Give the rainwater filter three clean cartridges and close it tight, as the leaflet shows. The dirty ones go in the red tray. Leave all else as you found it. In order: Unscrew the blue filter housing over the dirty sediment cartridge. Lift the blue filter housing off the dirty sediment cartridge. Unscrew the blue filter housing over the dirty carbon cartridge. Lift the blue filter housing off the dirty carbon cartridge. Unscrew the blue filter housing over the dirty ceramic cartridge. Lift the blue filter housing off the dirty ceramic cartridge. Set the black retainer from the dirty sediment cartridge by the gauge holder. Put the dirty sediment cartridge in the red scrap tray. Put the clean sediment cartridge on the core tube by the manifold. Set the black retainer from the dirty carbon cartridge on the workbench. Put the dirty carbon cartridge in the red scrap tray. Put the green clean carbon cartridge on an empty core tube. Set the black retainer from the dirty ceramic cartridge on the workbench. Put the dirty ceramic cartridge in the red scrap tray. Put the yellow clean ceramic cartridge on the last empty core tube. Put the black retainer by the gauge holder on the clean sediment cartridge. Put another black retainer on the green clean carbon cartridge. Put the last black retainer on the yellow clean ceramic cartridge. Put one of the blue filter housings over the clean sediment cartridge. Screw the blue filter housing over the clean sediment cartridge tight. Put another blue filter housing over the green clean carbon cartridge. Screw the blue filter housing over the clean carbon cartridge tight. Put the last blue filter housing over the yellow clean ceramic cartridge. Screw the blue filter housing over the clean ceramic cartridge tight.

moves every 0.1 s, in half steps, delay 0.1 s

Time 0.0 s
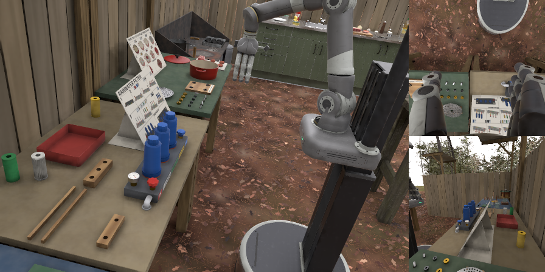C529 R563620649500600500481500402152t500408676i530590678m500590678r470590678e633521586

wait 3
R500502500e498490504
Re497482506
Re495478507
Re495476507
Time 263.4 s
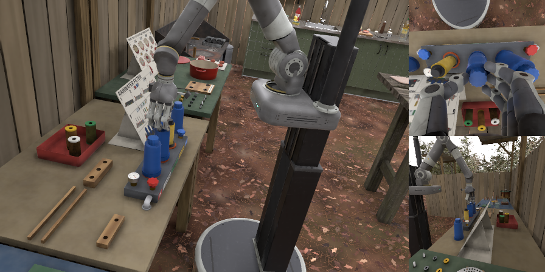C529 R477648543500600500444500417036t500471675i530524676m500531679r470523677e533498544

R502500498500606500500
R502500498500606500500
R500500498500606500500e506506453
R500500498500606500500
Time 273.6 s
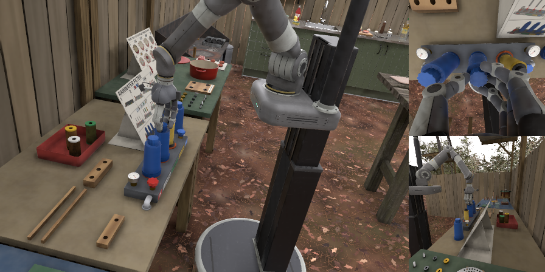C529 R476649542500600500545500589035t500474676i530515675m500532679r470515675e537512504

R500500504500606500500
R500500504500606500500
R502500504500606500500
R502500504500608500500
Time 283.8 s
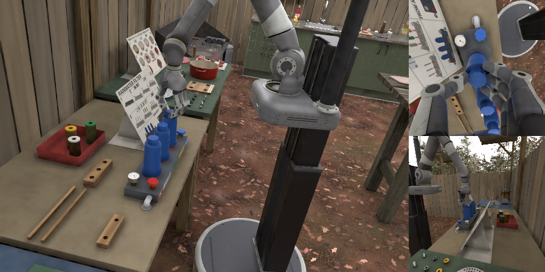C529 R482648571500600500574499433036t500471676i530521677m500530679r470521677e536496569

R502502502502606500500
R502502502502608500500
R502502502500610500500
R502502502500610502500
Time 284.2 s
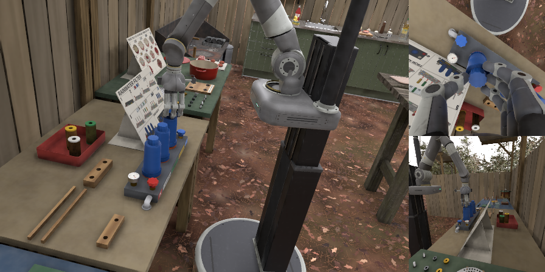C529 R482648571500600500500500400036t500471676i530521677m500531679r470521677e535496562

R502502502502608500500
R502502500500606500500
R500502500500608500500
R502502500500608500500e492508453
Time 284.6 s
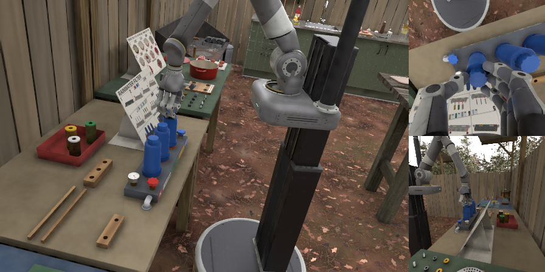C529 R482648571500600500433499426036t500472676i530521677m500531679r470521677e534496554

R500502500502608500500
R500502500502608498500
R500502500500608500500
R500502502500608500500
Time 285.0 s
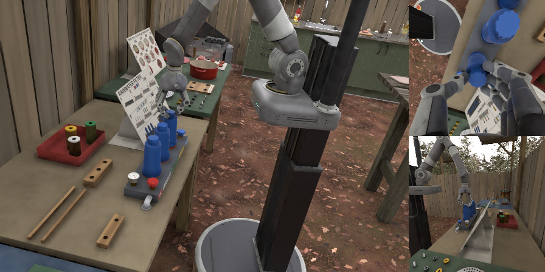C529 R482648571500600500400500499036t500472676i530521677m500531679r470521677e533498544

R500502502500608500500
R500502500500608500500
R500502502500608500500
R500502502500608498500e487526443
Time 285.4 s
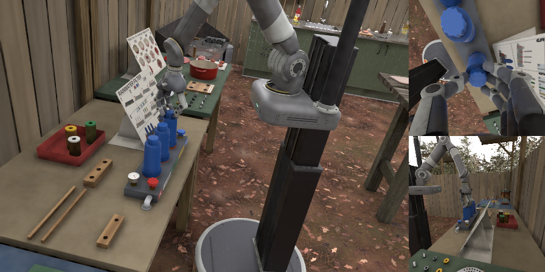C529 R482648570499600500440500580036t500471676i530521677m500531679r470521677e532501535

R500502502500608498500
R500502502500608500500
R500502502500608500500
R500502502500608500500
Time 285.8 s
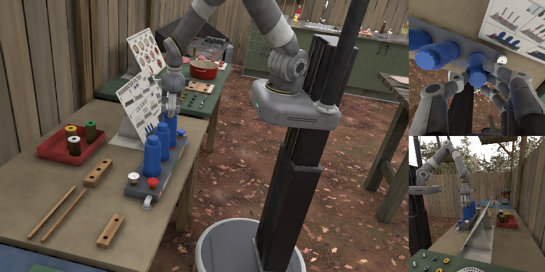C529 R482648570500600500519500598036t500471676i530521677m500530679r470521677e530507522

R500502502500608500500
R500502502500608500500e489548439
R500502502500608500500
R500502502500608500500
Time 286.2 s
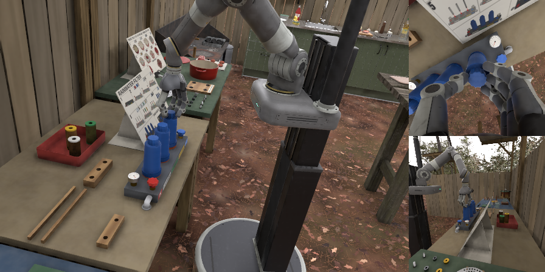C529 R481648571500600500580500560036t500471676i530521677m500530679r470521677e528517509

R500502502500608500500
R500502502500608500500
R500502502500608500500
R500502502500606500500
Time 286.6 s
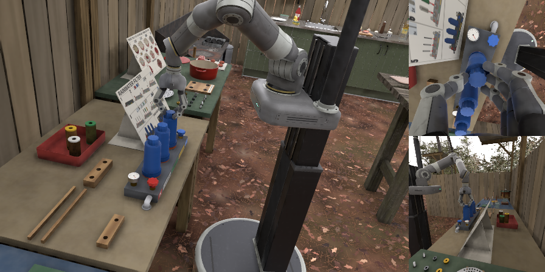C529 R482648571500600501598500481036t500471676i530521677m500530679r470521677e526529499

R500502502498608500500
R500502502498600500500
R500502502500562500500
hold
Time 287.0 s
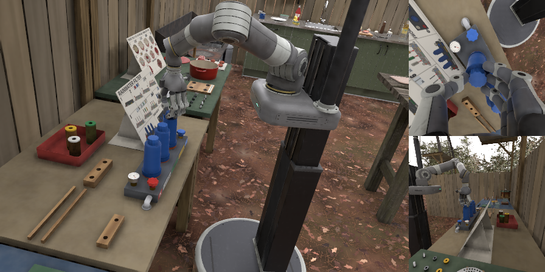C529 R482648571500600500565500424036t500471676i530521677m500531679r470521677e525539492

hold
hold
R500502500500502500500t500504499m500493498
Rt500499500m500499500
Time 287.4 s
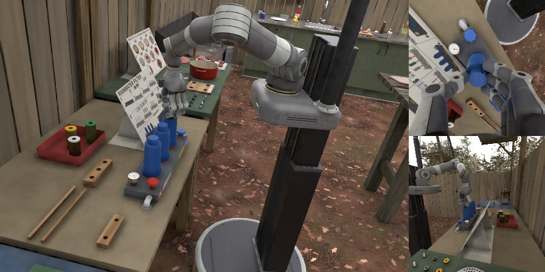C529 R482648571500600500564500423036t500471676i530521677m500531679r470521677e525539492

Rt500498500i500502500m500501500r500502500
R500502500500492500500t500497500i500503500m500503500r500503500
R500502500500452500500t500496500i500505500m500504500r500505500
R500502500500412500500t500492500i500511501m500507500r500512501
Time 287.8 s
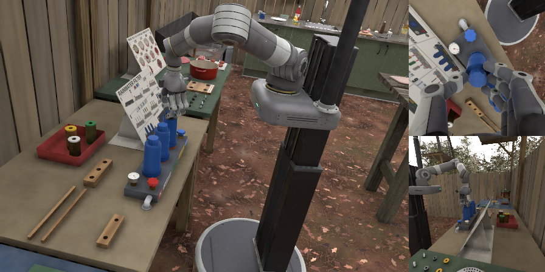C529 R482649571500600500575500434042t500468676i530523677m500534679r470523677e525537494

R498498500500396500500t500490500i500514501m500507500r500514501
R498498498500394502500t500493500i500512501m500504499r500512501
R500498498500394502500i500508500m500501499
R502498498500394500500i500504500r500504500
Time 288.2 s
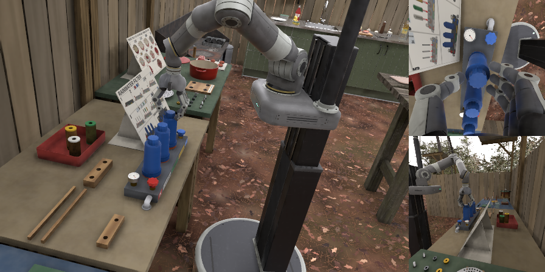C529 R481649571500600500599500510056t500460676i530536678m500539678r470536678e526524503

R502500498500394500500t500499500
R500500500500394500500
R502498500500394500500e508460545
R502498498500394500500
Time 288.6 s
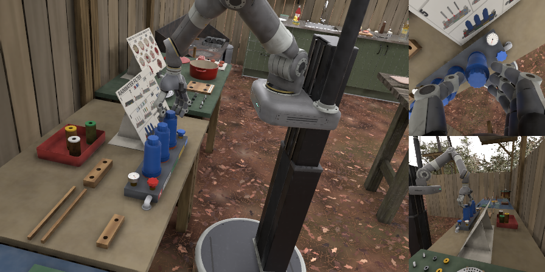C529 R482649571500600500559500581056t500460676i530538678m500539678r470538678e528513514

R502500498500394500500
R502500500500394500500
R502498502500396500500
R502498500500396500500
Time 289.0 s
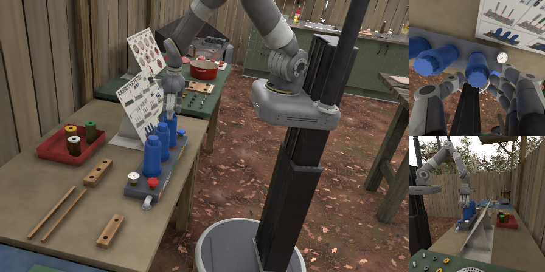C529 R482649571500600500480500598056t500460676i530538678m500539678r470539678e530505526

R502500500500394500500
R502500502500394500500
R502498502500394500500
R500498502500394500500
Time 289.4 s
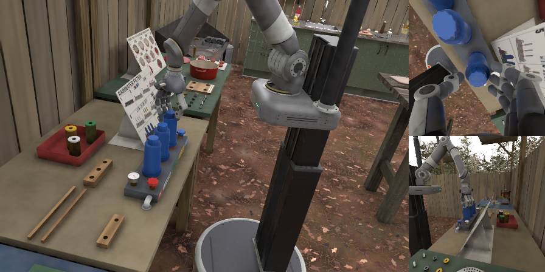C529 R482649571500600500409499542056t500460676i530538678m500539678r470539678e532500538

R500500502500394498500
R500500502500394498500e503492536
R500500502500396500500
R500500502500396500500
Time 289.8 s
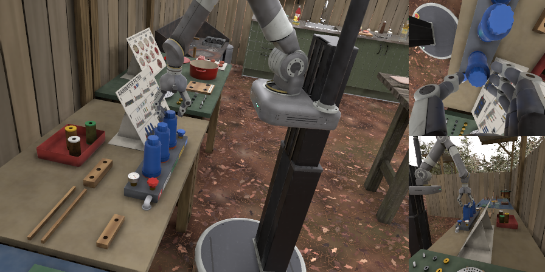C529 R482649571500600500404500470056t500460676i530538678m500539678r470539678e533498547

R500500502500394500500
R498500502500394500500
R498500502500394500500
R498498500500394500500
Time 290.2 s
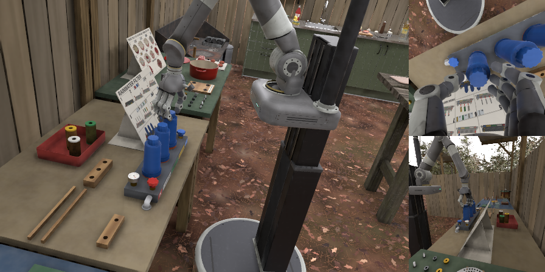C529 R482649572500600500467500405056t500460676i530538678m500539678r470539678e534497557

R498498500500396498500e505498532
R498500500500394498500
R498500500500394500500
R498500500498396500500
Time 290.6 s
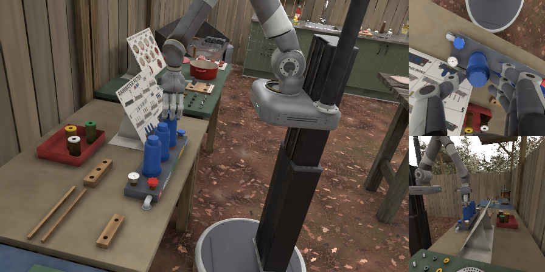C529 R482649572500600501539501408056t500460676i530538678m500539678r470539678e535496564

R500500498498394500500e505502530
R500500498500402500500
R500500498500440500500
hold
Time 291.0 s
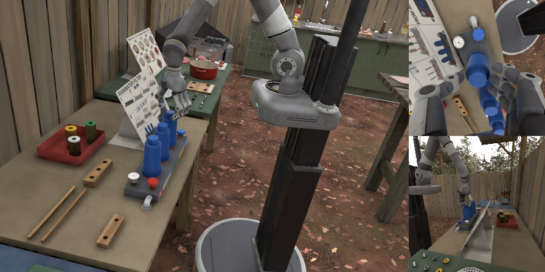C529 R482649571500600500588500453056t500460676i530538678m500539678r470539678e536497570

hold
hold
Rt500504500i500496500m500496500r500496500
Rt500512500i500488500m500488500r500488500
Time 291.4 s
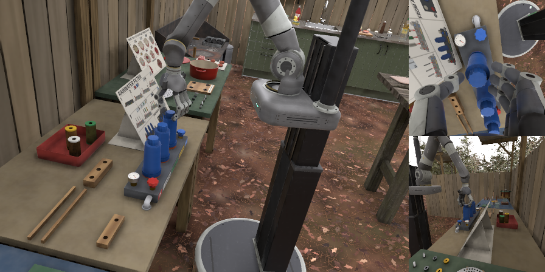C529 R482649571500600500588500453055t500460676i530538678m500538678r470538678e536497570

hold
Rt500512500i500488500m500488500r500488500
Rt500500499i500501500m500500499r500501500
Rt500501499i500502500m500499499r500502500
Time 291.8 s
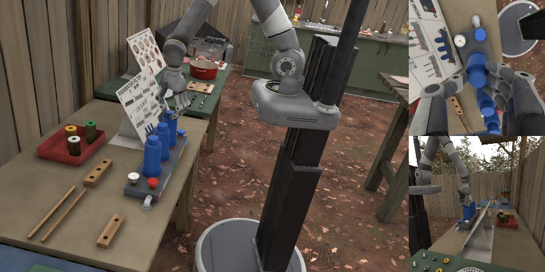C529 R482648571500600500588500452039t500469676i530527678m500531678r470527678e536497570

Rt500505497i500502499m500496498r500502499
Rt500508498i500498499r500498499
R500498500500506500500t500507498
R500498502500546500500t500508499i500497500m500493499r500497500
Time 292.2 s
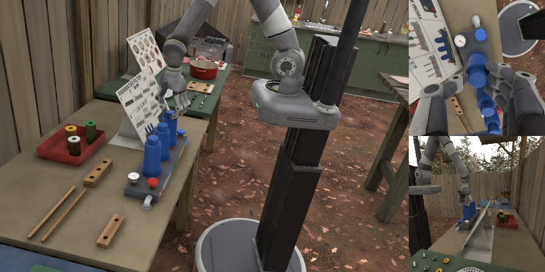C529 R482649571500600500587500451037t500471675i530527677m500532678r470527677e536497570

R502500502500588500500i500497500m500492499r500497500
R502500500502604500500
R502500500502606500500t500507498i500497500m500490498r500497500
R502500500500606500500t500508498m500489498
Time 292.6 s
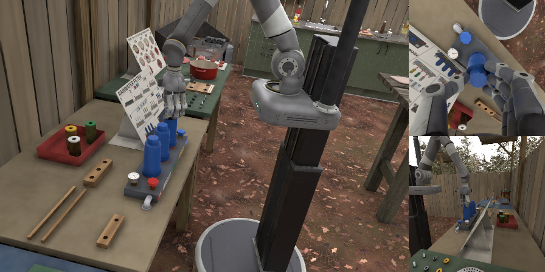C529 R482649572500600500520500402037t500472675i530524677m500532678r470524677e535497563

R502500500500606500500
R500500500500606500500r500498500e494500458
R500500500500606500500
R500500498502606500500
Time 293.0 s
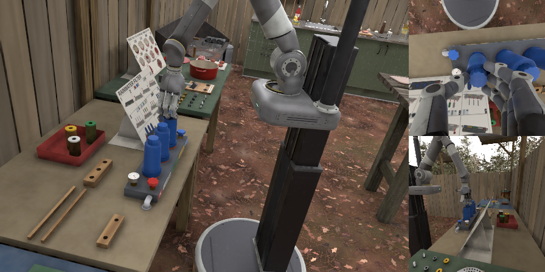C529 R482649571500600499450500413036t500472675i530523677m500532679r470522677e534497556

R500500500502606500500
R500500500500606500500t500508498i500499500m500488498
R500500500500606500500
R498500500502606500500
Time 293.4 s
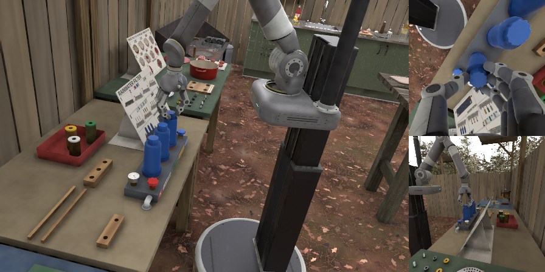C529 R483649571500600499402500479036t500472676i530522677m500532679r470522677e533498547

R498502502502606500500e491512449
R500502502500606500500
R500502502500606500500
R500502502502606500500
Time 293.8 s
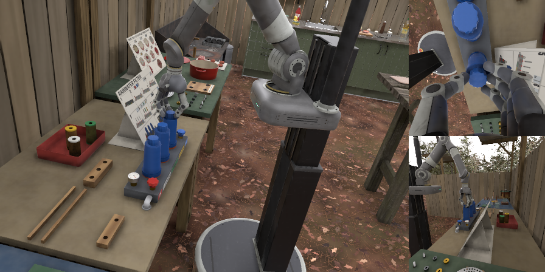C529 R482649570500600500425500566036t500472676i530522677m500531679r470522677e531501537

R500502502502606500500
R500502502500606500500e491528445
R500502504500606500500
R500502504500606498500
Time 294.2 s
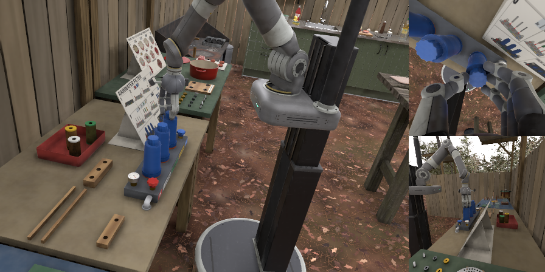C529 R482649570499600500489500599036t500472676i530522677m500531679r470522677e530506524

R500502504500606498500
R502502504500608500500
R502502502500606500500
R502502502500606500500
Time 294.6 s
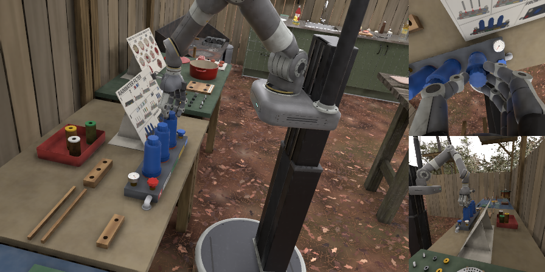C529 R481649571500600500573500568036t500471676i530522677m500531679r470522677e528514513

R502502502500606500500e491554443
R502502502500606498500
R502502502500606498500
R502502504500606500500
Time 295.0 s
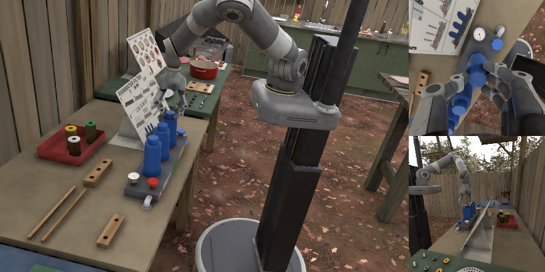C529 R481649571500600500600500502036t500471676i530522677m500531679r470522677e526526501

R502502502500606500500
R502502502500606500500
R502502502500598500500
R500500502500560500500
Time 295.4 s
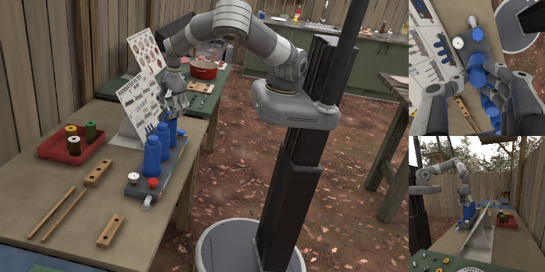C529 R482649571500600500571500429036t500472676i530522677m500531679r470522677e525539493

R500500500500520500500
hold
hold
R500500500500500500500t500507498m500491498
Rt500502499m500497499
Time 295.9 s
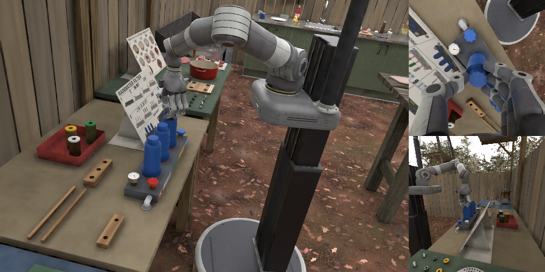C529 R482649571500600500564500423037t500472676i530522677m500532679r470522677e525540492

Rt500499500i500501500m500501500r500501500
R500500500500492500500t500498500i500503500m500502500r500503500
R500500500500454500500t500497500i500504500m500503500r500504500
R500502498500412500500t500496500i500505500m500504500r500505500
R500500498500396500500t500488500i500513501m500509500r500514501
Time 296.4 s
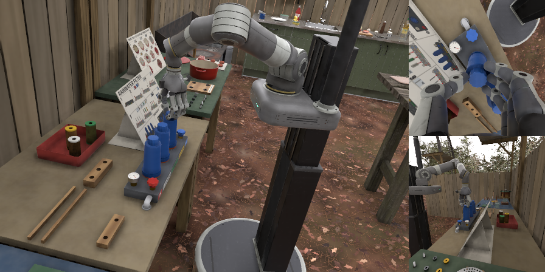C529 R482649571500600500587500450043t500469676i530525677m500535679r470525677e525534496

R500498500500394500500t500490500i500513501m500505499
R498498498500394500500t500493500m500502499
R500500498500394500500r500505500
R502500498500392500500
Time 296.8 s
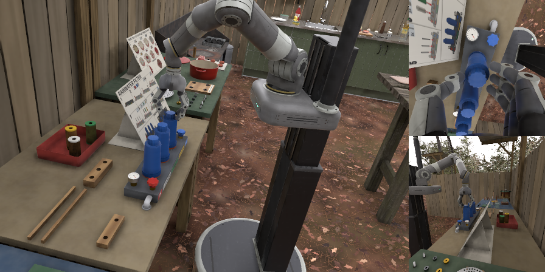C529 R481649571500600500598500520056t500460676i530537678m500539679r470537678e526522505

R502498500500394500500
R502498500500396500500i500501500e508458545
R502500500500394500500
R502500500500394500500
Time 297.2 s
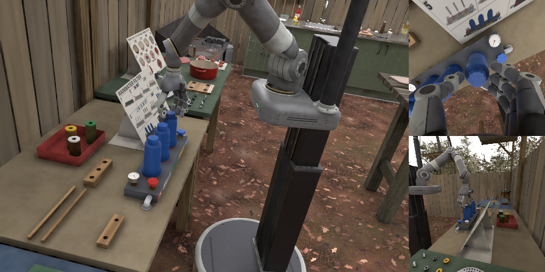C529 R482649571500600500550500586056t500460676i530538678m500539678r470538678e528512516

R502498500500394500500
R502498500500394500500
R502500500500394500500
R502500500498394500500
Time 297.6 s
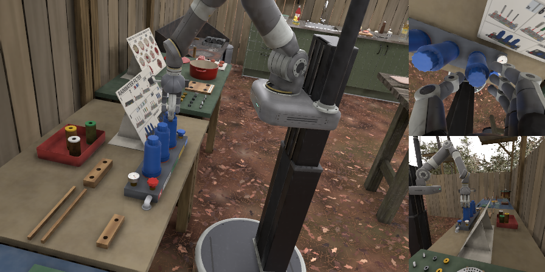C529 R482649571500600501470499595056t500460676i530538678m500539678r470538678e530504529

R502500502498394498500e506480546
R502498502500396498500
R500500500500396500500
R500500502500394500500
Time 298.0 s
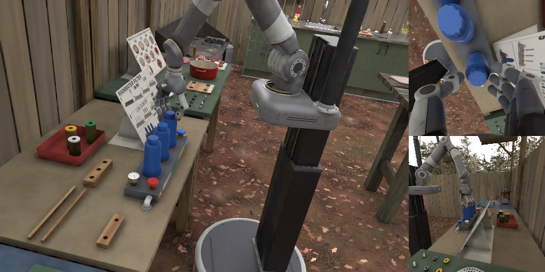C529 R482649571500600500409500542056t500460676i530538678m500539678r470538678e532500540

R502500504500394500500
R500498502500396500500
R500500502500394500500
R498500502500394500500
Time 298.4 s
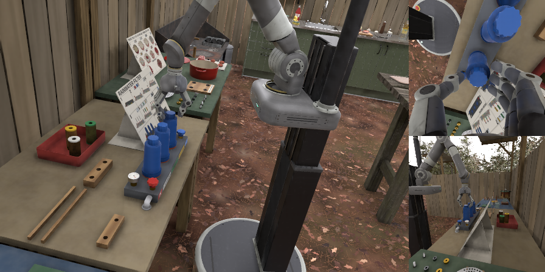C529 R482649571500600500408500461056t500460676i530538678m500539678r470538678e533498550

R498500502500396498500e503496534
R498500502500394498500
R498500500500394500500
R498500500500394500500
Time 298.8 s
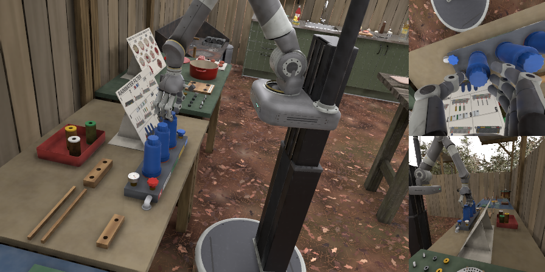C529 R482649571500600501468501405056t500460676i530538678m500539678r470538678e534497558

R500500500500394500500
R498500500498396500500e505500532
R498500500498396500500
R498500498500394500500
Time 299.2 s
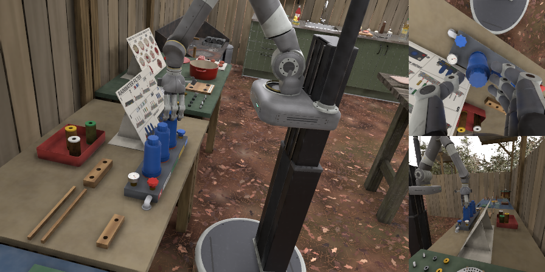C529 R482649572500600500548500412056t500460676i530538678m500539678r470538678e535497566

R500498500500402500500
R500500500500442500500
R500500498500482500500
R500500498
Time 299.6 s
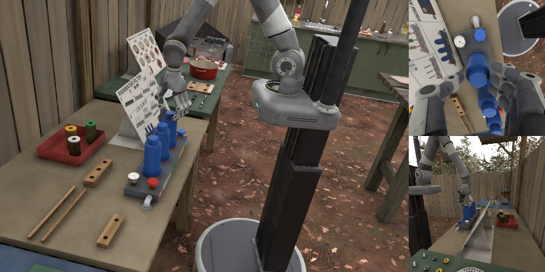C529 R482649571500600500588500453056t500460676i530538678m500539678r470538678e536497571

hold
hold
hold
Rt500509500i500492500m500491500r500492500
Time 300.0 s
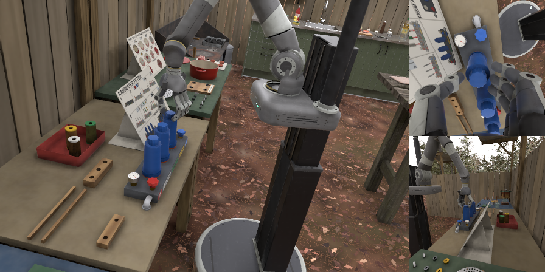C529 R482649571500600500588500453056t500460676i530538678m500539678r470538678e536497571

Rt500513500i500488500m500487500r500488500
Ri500488500m500487500r500488500
Rt500512500i500488500m500488500r500488500
Rt500501499i500501500m500498499r500501500
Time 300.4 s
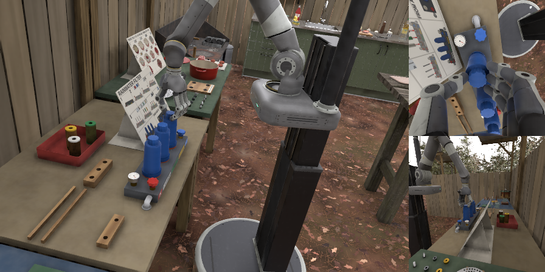C529 R482649571500600500588500453037t500470677i530526678m500531679r470526678e536497571

Rt500507497i500500499m500495498r500500499
Rt500514494i500498498m500490496r500499498
Rt500517493i500495498m500488496r500495498
R500500500500524500500t500519494i500492498m500485496r500492498
